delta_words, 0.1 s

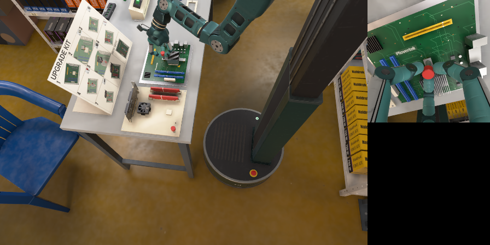R -177 904 773, 1 100 1, 84 -1 55, 19, tips 0 -18 152, 15 9 151, -15 9 151. Base. Camera 968, -8 91 41, 100 9 0

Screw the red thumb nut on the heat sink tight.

R right 0 ccw 28 open 1t500500501i500500501m501500500 B500500500
